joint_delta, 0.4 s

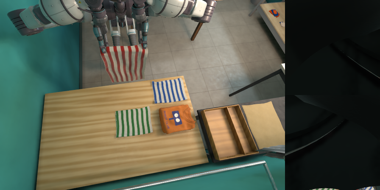R joints 158 43 -76 118 111 -107 -101, 596 -127 1205, 80 -1 -60, -60 -1 -80, 0, tips 19 46 154, 31 61 155, 6 61 154. L joints 154 40 -72 117 110 -108 -98, 596 108 1205, 80 1 -60, 60 0 80, 0, tips 21 -48 154, 30 -65 155, 6 -62 155. Torso joints 265. Base. Camera 1107 -4 1814, -32 8 -94, 16 99 3

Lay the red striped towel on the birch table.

R481508484519476521501500t504517495i499490497m501496499 L480508483518475521499500t501483494i499512495m500505497 B500500500
